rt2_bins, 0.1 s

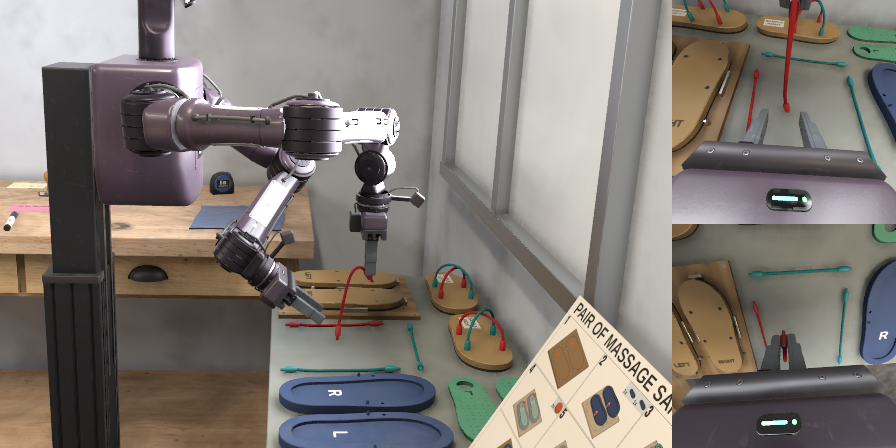R 482 -110 154, 0 0 -100, -3 -100 0, 10. L 379 -109 57, 80 1 -60, 0 -100 -1, 44. Base. Camera 278 -1625 657, 8 96 -26, 100 -8 4

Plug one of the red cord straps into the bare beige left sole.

0 126 127 128 128 128 128 254 133 126 122 126 128 128 153 128 128 128
